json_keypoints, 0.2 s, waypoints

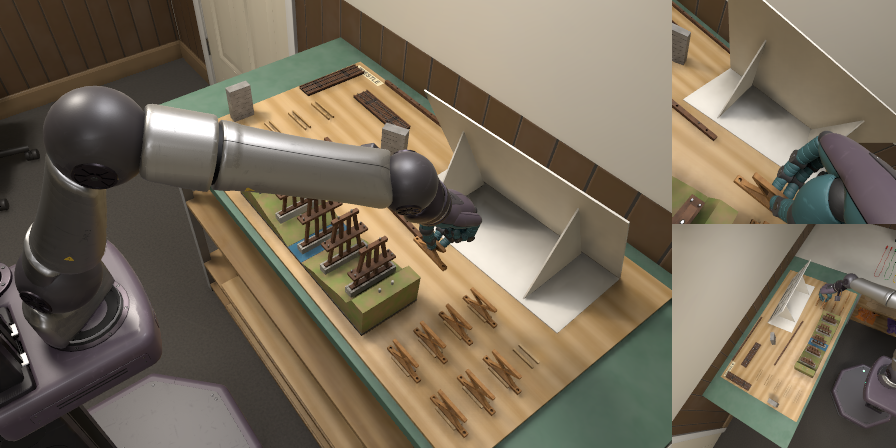R 576 -253 183, -2 3 -100, 100 5 -2, 1, tips 15 38 124, 21 55 124, 4 54 123, -10 40 66, -21 39 59. Base. Camera 115 -631 861, 38 55 -74, 82 -58 0
{"arm": {"points": [578.5, -256.2, 302.9, 565.5, -253.8, 183.1, 586.7, -252.7, 182.7], "thumb": [14.6, 38.3, 124.2], "index": [20.6, 55.2, 124.1], "middle": [3.9, 53.8, 123.3], "ring": [-9.7, 40.0, 65.6], "little": [-21.5, 39.2, 59.3]}, "base": [0.0, 0.0, 0.000]}

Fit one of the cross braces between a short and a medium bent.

{"arm": {"points": [558.5, -193.1, 310.5, 544.3, -189.6, 191.0, 564.3, -188.3, 190.3], "thumb": [14.7, 51.5, 119.5], "index": [20.3, 49.2, 121.7], "middle": [4.4, 48.1, 120.4], "ring": [-9.7, 40.0, 65.7], "little": [-21.3, 39.2, 59.4]}}
